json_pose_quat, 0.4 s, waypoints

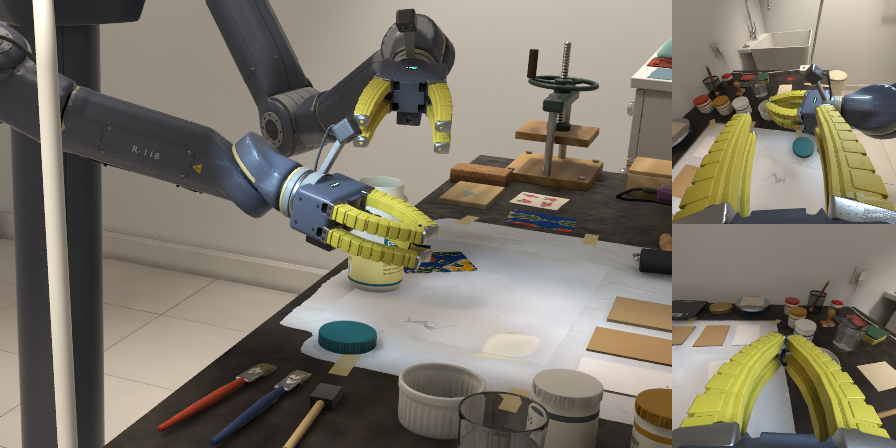R 876 -16 150, 94 29 -18, 29 -96 -2, 0. L 750 65 246, 61 -73 -30, -77 -64 0, 77. Camera 1652 -874 515, -70 65 -29, 67 74 5
{"right": {"position": [0.876, -0.016, 0.150], "rotation": [0.100, -0.760, -0.108, -0.634], "gripper": 0.000}, "left": {"position": [0.750, 0.065, 0.246], "rotation": [0.250, 0.730, -0.341, 0.537], "gripper": 0.077}}

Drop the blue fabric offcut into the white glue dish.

{"right": {"position": [0.940, -0.061, 0.143], "rotation": [0.066, -0.801, -0.086, -0.589]}}
